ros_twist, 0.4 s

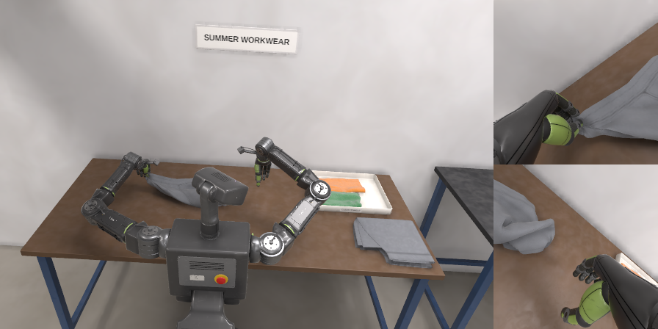R 475 -175 205, -24 0 -97, 97 -1 -24, 59, tips 15 10 124, 21 84 125, 4 84 125, -12 85 121, -28 87 109. L 612 394 106, 17 -1 -98, -98 -5 -17, 0, tips 20 -50 120, 22 -60 127, 4 -50 123, -12 -50 121, -27 -52 110. Base. Camera -941 -116 1154, 85 0 -52, 3 -100 5

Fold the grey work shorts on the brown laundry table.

right_twist: {linear: {x: 0.000, y: 0.000, z: 0.000}, angular: {x: 0.00, y: 0.00, z: 0.00}}
right_gripper: {position: 0.060}
right_thumb: {thumb_x: 0.000, thumb_y: 0.000, thumb_z: 0.000}
right_index: {index_x: 0.000, index_y: 0.000, index_z: 0.000}
right_middle: {middle_x: 0.000, middle_y: 0.000, middle_z: 0.000}
right_ring: {ring_x: 0.000, ring_y: 0.000, ring_z: 0.000}
right_little: {little_x: 0.000, little_y: 0.000, little_z: 0.000}
left_twist: {linear: {x: -0.001, y: -0.023, z: -0.001}, angular: {x: 0.00, y: 0.00, z: 0.00}}
left_gripper: {position: 0.000}
left_thumb: {thumb_x: 0.000, thumb_y: 0.000, thumb_z: 0.000}
left_index: {index_x: 0.000, index_y: 0.000, index_z: 0.000}
left_middle: {middle_x: 0.000, middle_y: 0.000, middle_z: 0.000}
left_ring: {ring_x: 0.000, ring_y: 0.000, ring_z: 0.000}
left_little: {little_x: 0.000, little_y: 0.000, little_z: 0.000}
cmd_vel: {linear: {x: 0.004, y: 0.025}, angular: {z: 0.000}}
